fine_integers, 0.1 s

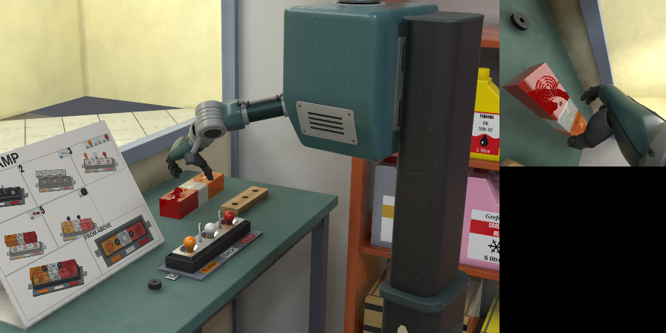R 669 -246 76, 13 -52 -84, 96 26 -1, 78, tips 15 0 125, 24 93 125, 6 93 125, -10 40 66, -21 39 60. Base. Camera -527 954 636, 61 -73 -30, -77 -64 0
66907,-24621,7581,16076,21145,-4788,7810,1500,22,12454,2367,9333,12544,608,9330,12522,-978,4028,6615,-2146,3873,5958,0,0,0

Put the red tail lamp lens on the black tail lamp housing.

66811,-24451,7480,16064,21138,-4735,7813,1510,46,12452,2365,9350,12542,605,9347,12523,-981,4036,6620,-2122,3871,5964,0,11,4
